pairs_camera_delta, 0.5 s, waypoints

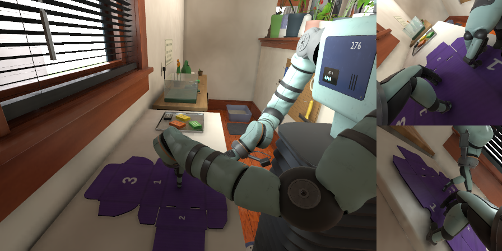R 89 181 649, -22 91 34, -95 -13 -27, 25, tips 13 13 90, 13 65 91, 5 36 63. L -27 169 641, 5 92 40, 9 39 -91, 49, tips 9 -10 104, 17 -71 105, 3 -71 104. Base. Camera 424, 2 -92 -40

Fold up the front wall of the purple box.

R: position x=-12 y=-10 z=-2 rotation rx=+0.5 ry=+0.1 rz=+0.0 grip=+1 thumb thumb_x=+0 thumb_y=+0 thumb_z=+1 index index_x=+0 index_y=+0 index_z=+0 middle middle_x=+0 middle_y=+0 middle_z=+0 | L: position x=+4 y=+12 z=+3 rotation rx=+0.2 ry=+0.2 rz=-1.0 grip=+2 thumb thumb_x=+3 thumb_y=+2 thumb_z=+1 index index_x=+0 index_y=+0 index_z=+0 middle middle_x=+1 middle_y=+0 middle_z=+1 | base forward=+0 left=+0 turn_left=+0.0
